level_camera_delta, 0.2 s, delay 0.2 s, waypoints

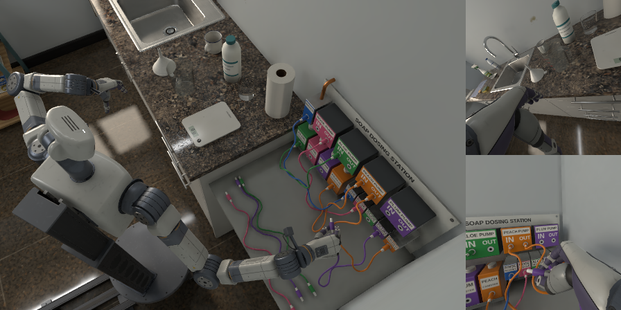R 294 1166 372, 41 58 70, 88 -45 -14, 3, tips 15 33 125, 16 57 126, 6 45 63, -10 43 56, -22 41 51. L -526 1104 903, 0 100 0, -46 0 -89, 96, tips 15 12 123, 21 -106 124, 4 -106 125, -13 -107 122, -28 -104 102. Base. Camera 1375, -4 87 50, 100 4 0

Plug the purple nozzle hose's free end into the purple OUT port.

R560490470516549517497t503523492i504479491m500500500r500500500l501499501 L500499501 B500500501
